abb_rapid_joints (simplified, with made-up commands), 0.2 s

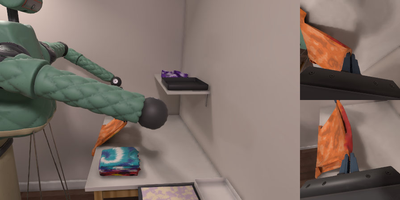R joints 74 12 -105 113 -141 45 31, 540 299 953, 18 65 -74, 98 -9 15, 4. L joints 47 95 -77 113 104 -40 -84, 552 588 953, 26 -38 -88, 96 6 26, 3. Torso joints 824. Base. Camera 442 -1033 1472, 19 94 -27, 98 -19 2
T_ROB_R: MoveAbsJ [74.1,12.3,-105.3,112.5,-140.7,44.7,30.6], v10, fine, tool0;
T_ROB_R: g_MoveTo 4.4;
T_ROB_L: MoveAbsJ [47.5,94.8,-77.0,113.1,104.3,-40.5,-83.7], v10, fine, tool0;
T_ROB_L: g_MoveTo 2.6;
Set_torso [824.0];
Set_base [0.0,0.0,0.0];

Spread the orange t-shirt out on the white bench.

T_ROB_R: MoveAbsJ [74.8,12.1,-106.4,108.6,-137.9,42.0,27.4], v200, fine, tool0;
T_ROB_R: g_MoveTo 6.0;
T_ROB_L: MoveAbsJ [47.7,91.3,-76.7,109.6,102.9,-41.1,-83.1], v200, fine, tool0;
T_ROB_L: g_MoveTo 0.4;
Set_torso [825.4];
Set_base [0.1,0.0,0.0];
